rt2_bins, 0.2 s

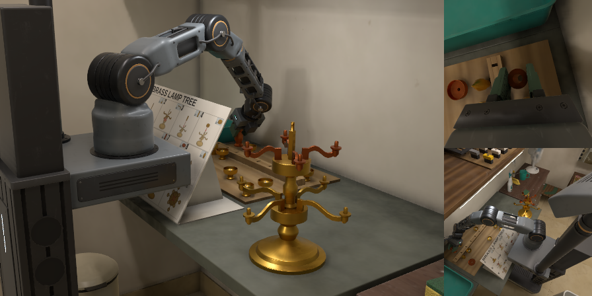R 607 317 80, 6 71 -71, 100 -8 0, 31. Base. Camera -419 -1150 533, 53 80 -28, 84 -55 1

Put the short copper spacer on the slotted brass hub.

0 117 116 161 128 128 114 252 128 128 128
